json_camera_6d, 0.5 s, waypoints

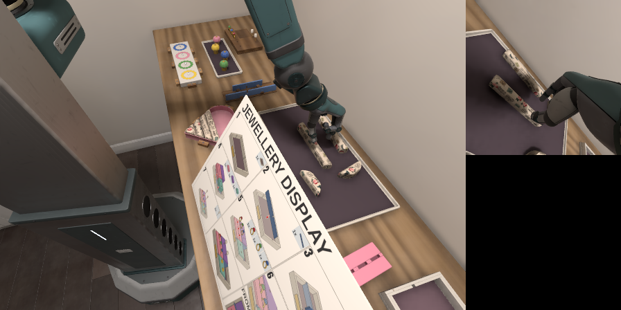R 242 -50 607, 8 75 66, 97 -21 13, 16, tips 15 25 125, 16 69 126, 6 44 74. Base. Camera 1396, -2 -60 -80
{"arm": {"position": [0.242, -0.050, 0.607], "rotation": [-0.240, -0.632, 0.737, 0.968, -0.214, 0.131], "gripper": 0.016, "thumb": [0.015, 0.025, 0.125], "index": [0.016, 0.069, 0.126], "middle": [0.006, 0.044, 0.074]}, "base": [0.000, 0.000, 0.000]}

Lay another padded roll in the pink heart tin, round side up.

{"arm": {"position": [0.237, -0.044, 0.648], "rotation": [-0.274, -0.622, 0.733, 0.958, -0.242, 0.152], "gripper": 0.016, "thumb": [0.015, 0.025, 0.125], "index": [0.016, 0.069, 0.126], "middle": [0.006, 0.043, 0.074]}, "base": [0.000, 0.000, 0.000]}
